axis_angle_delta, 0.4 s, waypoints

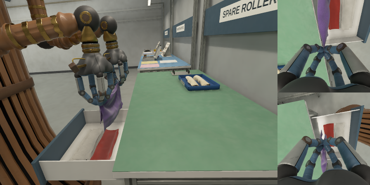R 459 -120 977, -1 -5 -100, -60 80 -3, 3, tips 0 -12 175, 10 -1 174, 2 11 175, -13 0 176. L 490 118 977, 5 4 -100, -80 -60 -6, 3, tips 0 14 176, 12 -1 175, 1 -9 173, -10 1 174. Base. Camera 660 -610 1186, -9 93 -34, 100 7 -7

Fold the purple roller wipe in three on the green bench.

right position: 2.3 0.5 2.2; rotation: 0.08 -0.06 -0.99 8.5; gripper: 0.0; thumb: 0.0 0.7 -0.4; index: -0.9 0.1 -0.5; middle: -0.2 -1.2 -0.7; ring: 1.4 0.0 -0.8
left position: 5.6 -0.2 2.2; rotation: 0.01 -0.16 -0.99 8.7; gripper: 0.0; thumb: 0.0 -0.7 -0.4; index: -1.0 0.0 -0.6; middle: 0.0 0.8 -0.4; ring: 1.0 -0.1 -0.6
base: 0.0 0.0 0.0
